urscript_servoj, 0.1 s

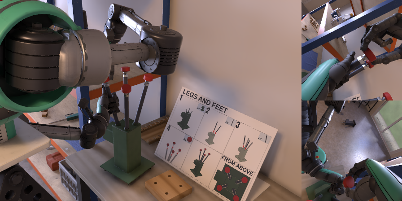R joints 79 12 -85 79 99 -75 -60, 422 81 395, 15 -16 -98, -52 82 -21, 22, tips 13 28 124, 24 66 125, 6 63 123, -10 40 62, -21 39 56. L joints -1 -1 -39 78 75 64 29, 480 47 319, 94 -26 22, -28 -95 10, 0, tips 63 -98 77, 23 -43 56, 5 -45 53, -13 -44 54, -28 -41 61. Torso joints 438. Base. Camera -284 -741 897, 66 58 -48, 66 -75 1
servoj([1.3835, 0.2135, -1.4838, 1.3706, 1.7266, -1.3171, -1.0508]) # right
rq_move(197) # right
set_thumb([0.013, 0.028, 0.124]) # right
set_index([0.024, 0.066, 0.125]) # right
set_middle([0.006, 0.063, 0.123]) # right
set_ring([-0.010, 0.040, 0.062]) # right
set_little([-0.021, 0.039, 0.056]) # right
servoj([-0.0194, -0.0223, -0.6833, 1.3622, 1.3036, 1.1105, 0.5110]) # left
rq_move(255) # left
set_thumb([0.063, -0.098, 0.077]) # left
set_index([0.023, -0.043, 0.056]) # left
set_middle([0.005, -0.045, 0.053]) # left
set_ring([-0.013, -0.044, 0.054]) # left
set_little([-0.028, -0.041, 0.061]) # left
set_torso([0.438])
set_base([0.000, 0.000, 0.0000])

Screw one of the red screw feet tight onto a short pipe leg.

servoj([1.3580, 0.3636, -1.4935, 1.6532, 1.4226, -1.0903, -0.3965]) # right
rq_move(237) # right
set_thumb([0.018, 0.051, 0.116]) # right
set_index([0.022, 0.054, 0.122]) # right
set_middle([0.006, 0.056, 0.121]) # right
set_ring([-0.010, 0.040, 0.059]) # right
set_little([-0.020, 0.039, 0.055]) # right
servoj([-0.0317, -0.0316, -0.6775, 1.3794, 1.3188, 1.1008, 0.4707]) # left
set_thumb([0.064, -0.096, 0.080]) # left
set_index([0.023, -0.045, 0.056]) # left
set_middle([0.005, -0.046, 0.053]) # left
set_ring([-0.013, -0.045, 0.051]) # left
set_little([-0.028, -0.041, 0.060]) # left
set_torso([0.437])
set_base([0.000, 0.000, -0.0002])
